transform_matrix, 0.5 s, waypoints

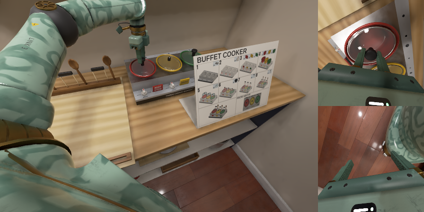R 83 -323 407, -26 0 -97, -1 100 0, 110. L 610 407 1007, 0 0 -100, 98 20 0, 32. Base. Head 30 50. Camera 157 39 1309, 56 32 -77, 50 -87 0
right matrix: -0.966 -0.009 -0.258 0.083 -0.009 1.000 -0.001 -0.323 0.258 0.001 -0.966 0.407; gripper: 0.110
left matrix: -0.203 0.979 0.001 0.610 0.979 0.203 0.004 0.407 0.004 0.002 -1.000 1.007; gripper: 0.032
base: 0.000 0.000 0.000
head: 0.525 0.873

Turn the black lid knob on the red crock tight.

left matrix: 0.493 0.870 0.005 0.610 0.870 -0.493 0.002 0.406 0.004 0.004 -1.000 1.004; gripper: 0.000
